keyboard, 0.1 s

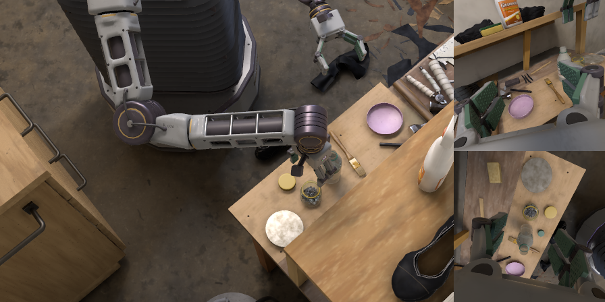R 29 1431 593, 1 100 0, -68 0 73, 81. L 137 1472 916, 34 21 -92, -94 -1 -35, 100. Camera 2081, -12 90 41, 99 13 0

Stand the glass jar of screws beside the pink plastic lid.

R> f14 L> f13
